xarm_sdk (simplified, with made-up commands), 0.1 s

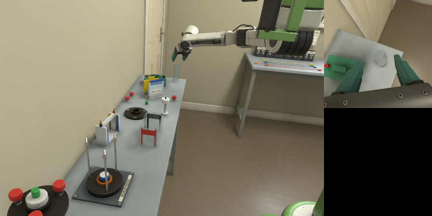R 817 -619 172, 34 -46 -82, -80 -59 -1, 67. Base. Camera 546 929 619, 20 -86 -46, -97 -25 5
arm.set_servo_cartesian([817.0, -619.0, 171.8, -179.5, -34.8, -53.8])
arm.set_gripper_position(608)
base.move(0.0, 0.0, 0.0)

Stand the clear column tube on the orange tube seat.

arm.set_servo_cartesian([821.5, -629.2, 158.3, -180.2, -35.3, -54.2])
base.move(-0.2, 0.2, 0.0)
